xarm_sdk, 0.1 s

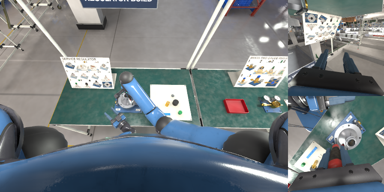R 439 103 234, 0 0 -100, 59 81 0, 30. L 346 258 176, 65 76 3, -75 63 22, 49. Base. Camera 92 1 942, 45 1 -89, 2 -100 0
right.set_servo_cartesian([439.4, 102.5, 234.4, -179.9, -0.1, 144.0])
right.set_gripper_position(270)
left.set_servo_cartesian([345.8, 257.5, 175.9, 81.6, 77.3, 131.5])
left.set_gripper_position(439)
base.move(0.0, 0.0, 0.0)

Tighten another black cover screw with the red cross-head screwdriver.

right.set_servo_cartesian([439.6, 100.6, 232.2, -179.9, -0.1, 116.5])
right.set_gripper_position(7)
left.set_servo_cartesian([346.4, 257.5, 175.7, 81.7, 77.3, 131.7])
